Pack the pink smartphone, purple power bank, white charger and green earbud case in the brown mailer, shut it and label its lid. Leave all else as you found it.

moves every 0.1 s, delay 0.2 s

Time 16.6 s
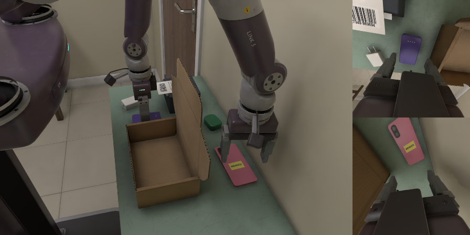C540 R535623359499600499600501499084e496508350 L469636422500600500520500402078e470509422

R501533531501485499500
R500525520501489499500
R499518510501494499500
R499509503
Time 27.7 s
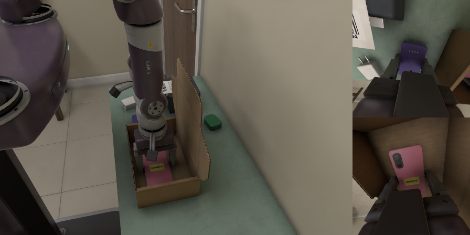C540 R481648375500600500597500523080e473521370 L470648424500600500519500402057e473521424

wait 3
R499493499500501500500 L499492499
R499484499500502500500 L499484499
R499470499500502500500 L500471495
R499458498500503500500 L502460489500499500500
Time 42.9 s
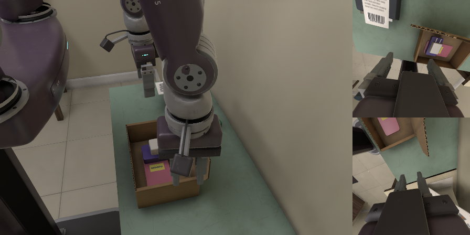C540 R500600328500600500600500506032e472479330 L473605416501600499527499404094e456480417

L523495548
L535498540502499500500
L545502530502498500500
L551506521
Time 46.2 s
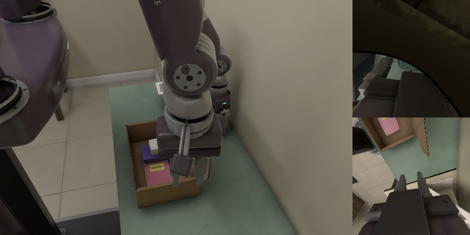C540 R500600328500600500600500506032e472478330 L525648420500600500545500411094e481536422

L498499500500500500490
L499499500500500500490
L499499501500500499490
hold
hold
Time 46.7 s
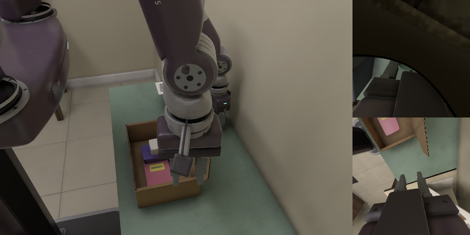C540 R500600328500600500600500506032e472478330 L525648420500600500545500411059e481536422

L499499500
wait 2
L499492500
L499484502
L499472508
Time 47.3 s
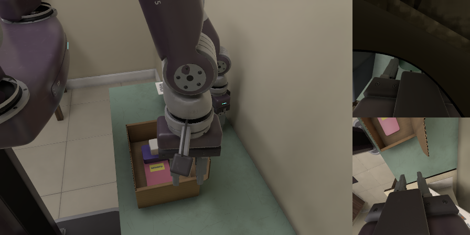C540 R500600328500600500600500506032e472478330 L525648420501600500545500411059e481536422

L498462516500501501500
L498454525500505501500
L496452532500510501500
L491453534500514501500
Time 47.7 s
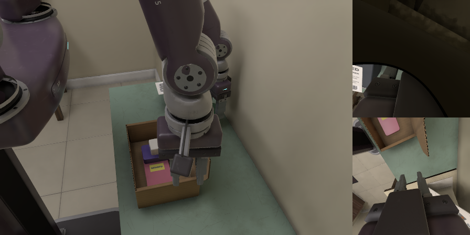C540 R500600328500600500600500506032e472478330 L525636425501600500544499410059e481526424

L485454532500517501500
L475455527501519501500
L465459520501520501500
L454466510500520501500
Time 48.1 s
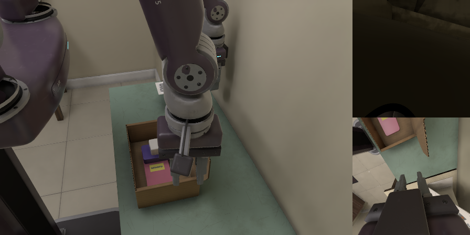C540 R500600328500600500600500506032e472478330 L521617438501600499524499403059e476508432

L448474500500519501500
L445481492501519501500
L445487485501520502500
L447491478500520502500
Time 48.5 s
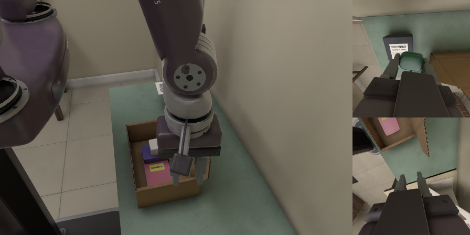C540 R500600328500600500600500506032e472478330 L503604441502600499497499400059e466489435

L448494473500519502500
L452498466500519501500
L458501459499519501500
L469504452499520501500
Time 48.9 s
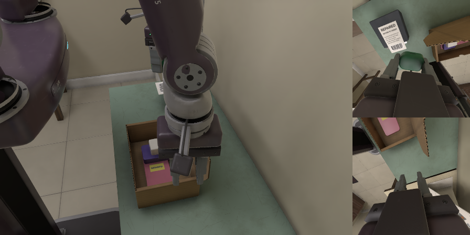C540 R500600328500600500600500506032e472478330 L484601433501600500473500404059e456479430

L479506447499520501500
L491508445499519501500
L500509443499519500500
L508511443499520500500
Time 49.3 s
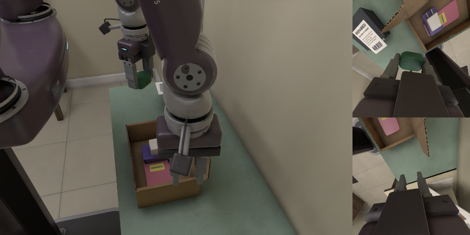C540 R500600328500600500600500506032e472479330 L470603411500600501445500417059e452477417

L513512444499520500500
L517513446499519500500
L519514447499519500500
L521517449499520500500
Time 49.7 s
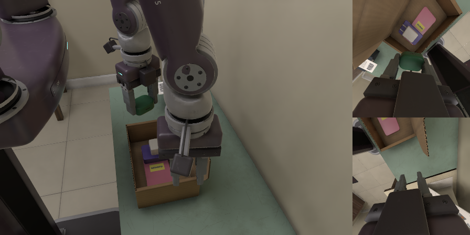C540 R500600328500600500600500506032e472479330 L475608389499600501424500435059e453483400

L521521452498520500500
L516528464498519499500
L510533477499519499500
L504528489499515499500
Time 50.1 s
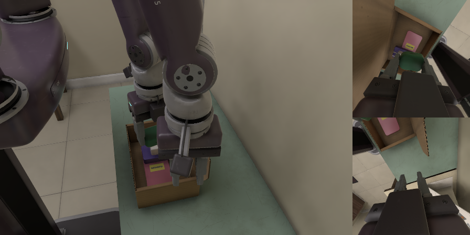C540 R500600328500600500600500506032e472478330 L483616368499600501409499458059e457494387

L500520496499510499500
L499510500499505499500
L499503500
L499500500500501500500
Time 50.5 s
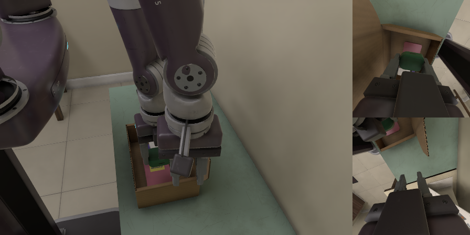C540 R500600328500600500600500506032e472478330 L485626364499600500403500476059e460506382

hold
hold
L499504501
L498511501
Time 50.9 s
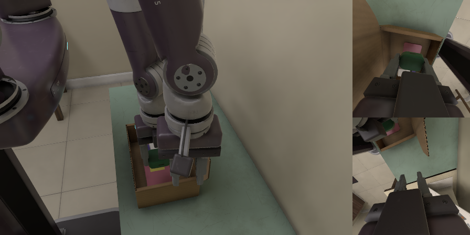C540 R500600328500600500600500506032e472478330 L485627364500600500403500477059e460507382

L498523501
L498531501
L499532500
L499527500
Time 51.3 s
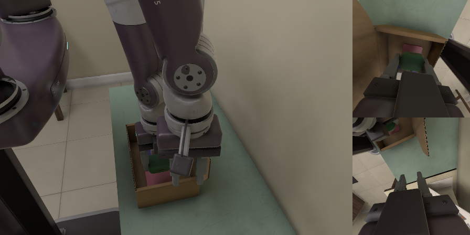C540 R500600328500600500600500506032e472478330 L485634364499600501403499477059e461511381

L499519501
L499511501499500499515
L499504501500500499510
hold
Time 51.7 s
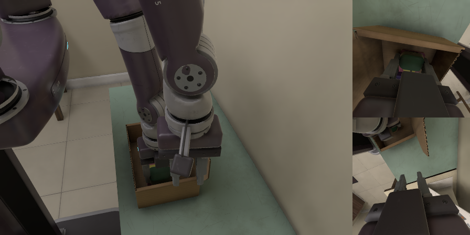C540 R500600328500600500600500506032e472478330 L485644364499600500403499477059e463522380

hold
hold
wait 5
L499493501500499500500
L499485501
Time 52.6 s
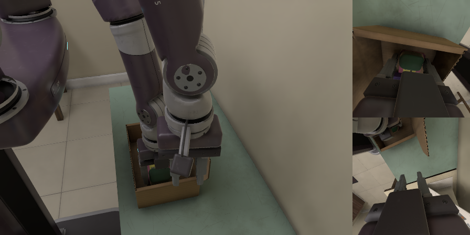C540 R500600328500600500600500506032e472478330 L485645364500600501403500477069e463523380

L499471501499498500500
L498460503499497500463
L497453510500497500500
L495452518501497500500
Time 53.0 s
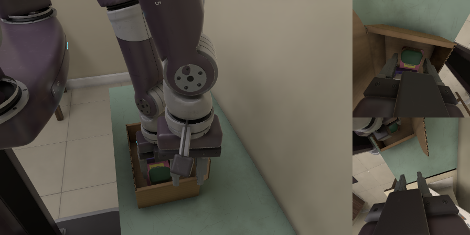C540 R500600328500600500600500506032e472478330 L485637364500600500403500475067e462517380

L492459531
L489468543500498501500
L487475550500497501500
L486478552501496501500
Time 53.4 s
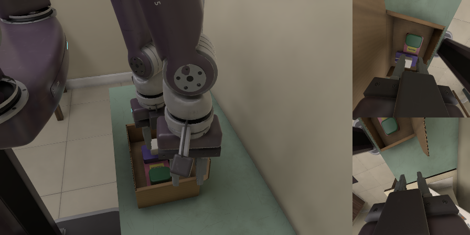C540 R500600328500600500600500506032e472479330 L483619373501600500404501472032e459499387

L484478552501497501500
L483477550501497500500
L483475550501497500500
L486474550501497500500
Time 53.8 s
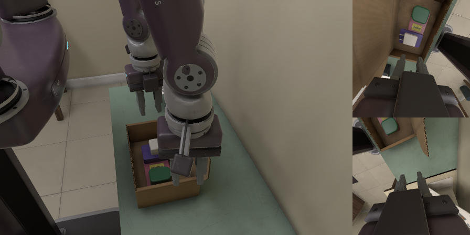C540 R500600328500600500600500506032e472479330 L477609394500600499405500468032e457487401

L493475551501497501500
L501477551501497501500
L509486544
L512496536501498500500
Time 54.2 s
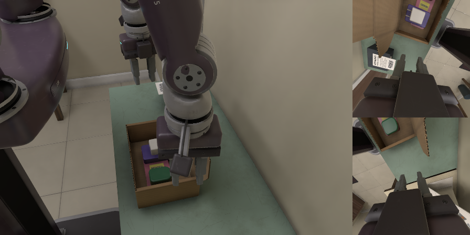C540 R500600328500600500600500506032e472479330 L473600412501600499407500464032e451477416

L509505522501497500500
L504510509
L500508502
L499503500501500500500
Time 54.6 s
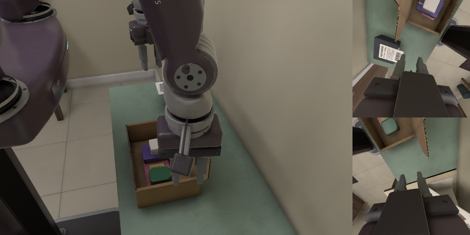C540 R500600328500600500600500506032e472479330 L478598427500600499408500460032e451475426

hold
hold
B499500500
B493496500
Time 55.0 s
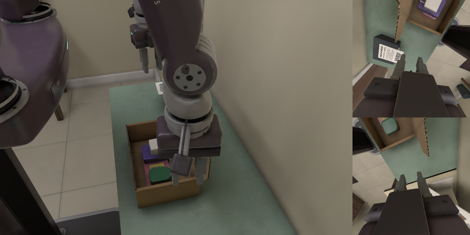C540 R500600328500600500600500506032e472478330 L478600427500600500408500460032e453477426

B481490501
B467484501
B455479502
B449475502
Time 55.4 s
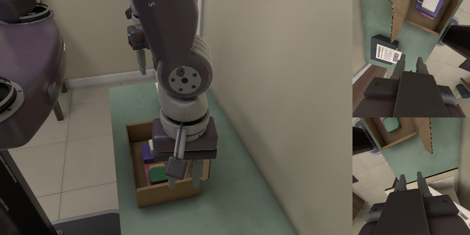C540 R498600327499600500600501506032e469478327 L476600425500600499408499460032e450477424

B446473502
B448474502
B454478502
B465483501
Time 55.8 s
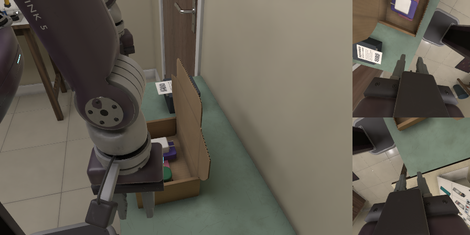C540 R477600310500600500600500506032e451478314 L454600409500600500409500460032e432477410

B478489501
hold
hold
hold
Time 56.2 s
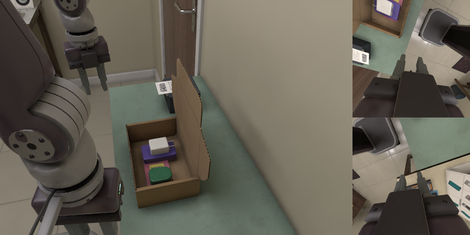C540 R465600301500600500600500507032e439479304 L442599399501600500409500459032e419477400

hold
hold
hold
hold
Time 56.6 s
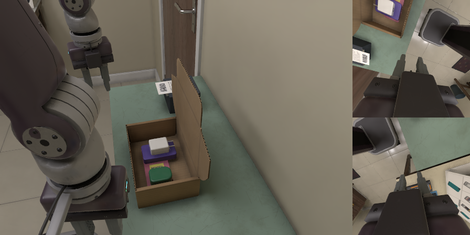C540 R467600303500600500600500507032e439479303 L444600401500600499409500459032e418477399

hold
hold
hold
R502498503500499500500 L502499505500501500500
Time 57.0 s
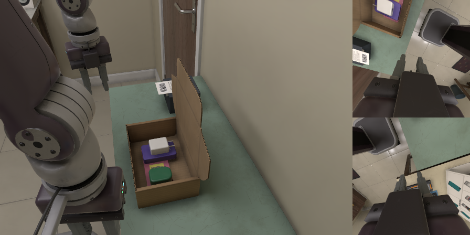C540 R467600302500600500600500507032e439479303 L444600400500600500409500459032e418477399

R507496508500498500500 L507497509500502500500
R517494516500498500500 L516491511500503500500
R524492522500497500500 L526484511500504500500
R526489527500497500500 L537482513500504500500
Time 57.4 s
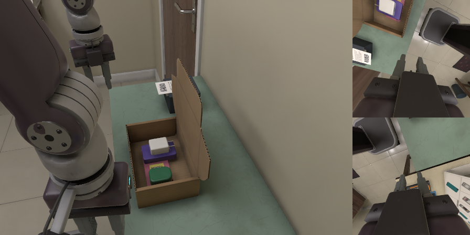C540 R469599304500600500600500508032e439479304 L446599403500600500408500461032e419477401

R525486530500497500500 L545483516500504500500
R529487531501497499500 L548488520500504499500
R535489532501496499500 L549492523500504499500
R538492533501496500500 L549495524497504498500
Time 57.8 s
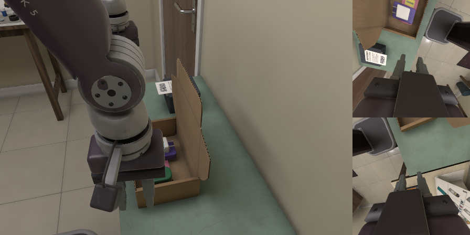C540 R481595315499600499599501512032e442479311 L463592408499600499406499467032e421478403

R539494533501497500500 L549497522493504497500
R539495533507497501500 L545500518488504495500
R537495534513497502500 L538503513485504494500
R533498532516497502500 L524507506485503494500
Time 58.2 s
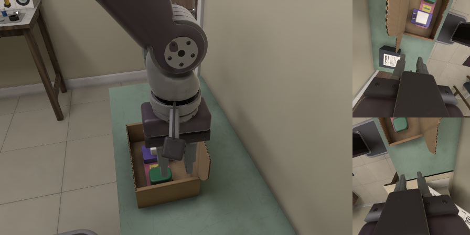C540 R497592329499600501598501517032e448484318 L483591418501600492404499472032e430486410

R526502527516497502500 L511509499487502496500
R514506518514497502500 L502506496492501497500
R505508510511498501500 L499502497
R500506503507499500500
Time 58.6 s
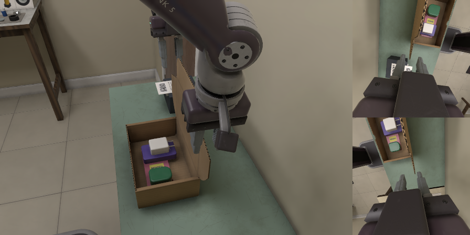C540 R510592342494598521598501522032e456494319 L493594420506596473403499476032e435496418

hold
hold
hold
hold
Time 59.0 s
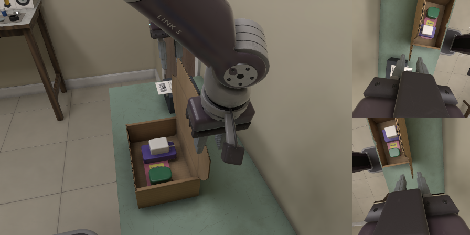C540 R511594343493596528597500524032e459498317 L492594419507596471403500476032e435497419

hold
R498499499 L498499499
R498499498 L498499498
hold
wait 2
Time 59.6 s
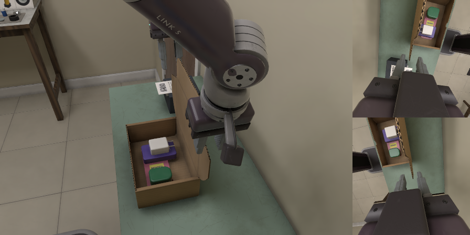C540 R511594343493596528597500523032e459498317 L492594419507596471403500476032e435497419

R498505501 L499505498500501500500
R497512503500501500500 L500512496
R497521505 L501521492
R497526507 L501525491
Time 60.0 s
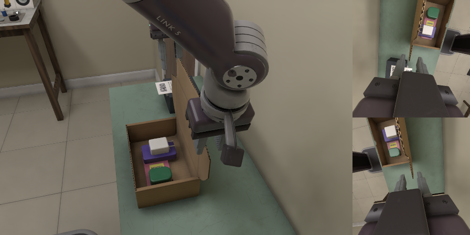C540 R511595343493596528597500523032e459498317 L492595419507596471403500477032e436497419

R497523507 L500523492
R498515505 L500516494501500500500
R498507502 L499508497
hold
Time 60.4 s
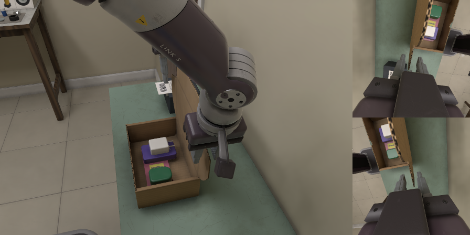C540 R510605346493596528597500523032e461505319 L493605416506596471403500477032e439504418

hold
R498499500500500500468 L499499499500500500468
L499499499
R499499500
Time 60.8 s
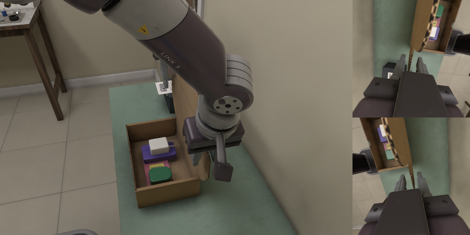C540 R509607346493596528597500523032e461506319 L493607415506596472403500478032e439505417

hold
hold
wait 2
R498499499500504500500 L498499500500497500500
R497499499500508500500 L496499499500493500500
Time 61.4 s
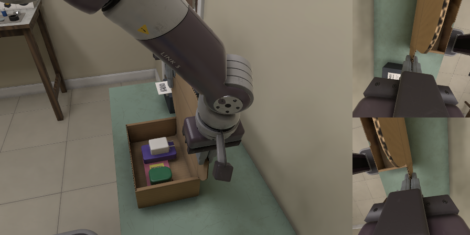C540 R509607346493596528597500523007e461506320 L493607415506596472403500477006e439505417

R495499499500513500500 L494499499500487499500
R494499499500517500500 L494499498500483499500
R493499499500519500500 L493499497500481500500
R493499500500520500500 L493499497500480501500
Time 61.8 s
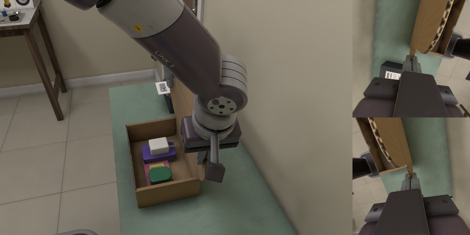C540 R509607346496596529599500513007e460504319 L492607415509596473405500468006e438503417

R493499500500520500500 L494499497500480501500
R493499500500520500500 L494499496500480500500
R493499501500520501500 L494499495500480500500
R493499501499520501500 L494499495500480501500
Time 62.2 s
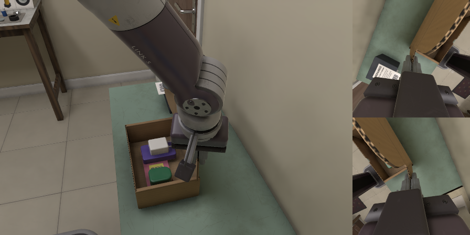C540 R506607346505595530599500485007e457500320 L490607414517596476418500443006e436499415

R493499502499520501500 L495499495500481501500
R493499502500520500500 L495499495500481500500
R493499503500519500500 L495499494500481500500
R493499503500519500500 L495499494500480500500
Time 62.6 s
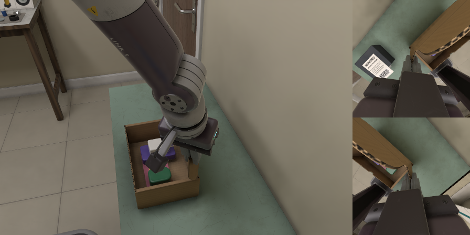C540 R504607347513596526590500456007e454497321 L489607412523596482438500421006e434496413

R493499504501519500500 L496499493500480500500
R493499504501519500500 L496499493500481499500
R493500504501519499500 L496499493500481499500
R493500505501519499500 L496500492499481499500
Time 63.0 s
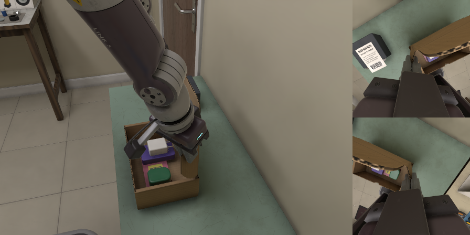C540 R502607348520595522576499435007e452494324 L487607410527596489460501408006e433493409

R493500505502519498500 L496500492499481497500
R492501505502518497500 L495501492500482496500
R491502505503518495500 L494501492500483494500
R489502504504517493500 L493502491500483492500
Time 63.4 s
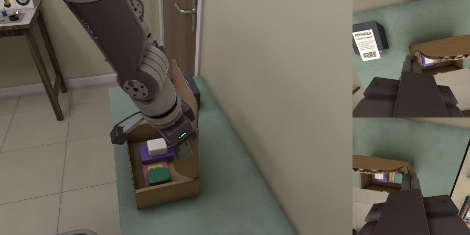C540 R499607350529595516552499414007e450492328 L486607408532595498491501400006e433491404

R488503503504515491500 L491503491500485491500
R487504503505514490500 L490505491500486489500
R487506503506512488500 L489506492500488486500
R486508502507509486500 L488508493501491484500
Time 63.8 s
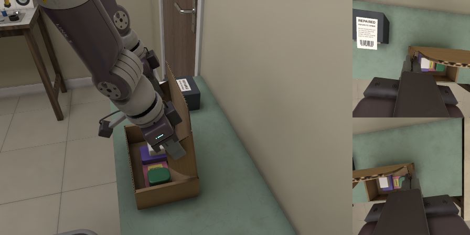C540 R496608351542590511527499404007e442494331 L483608405542591508517501402006e425495399

R486510500506505484500e486514498 L487511494502495483500e472526492
R486512499505502483500e498510504 L487513495503498482500e488523492
R487514499505500482500e503511508 L487515495503499482500e501523491
R488515500505500481500 L488516496503500482500
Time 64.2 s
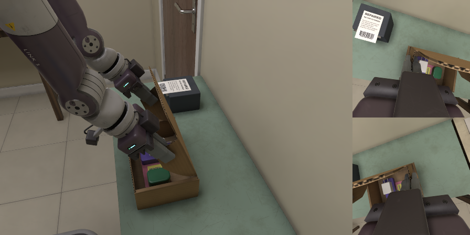C540 R491611351561578511513504401007e432502331 L479611402560578517531497405006e411505394

R489516500504499480500 L489517496504501482500
R489516500503498481500 L490517497505502481500
R489517499503497481500 L491518497506502481500
R491516499502497481500 L492517497506502483500
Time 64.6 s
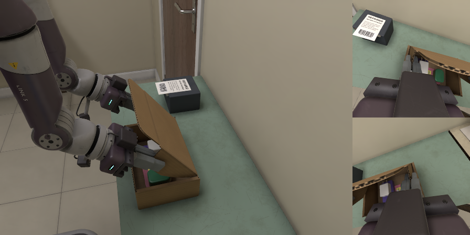C540 R487616350578561514513507401007e432515337 L475616401576561521531494405006e412516391

R493513500501498485500 L494514497505502487500
R494508500501498491500 L495510497504502491500
R496504501500498495500e505514507 L496506498e514515495
R498501501
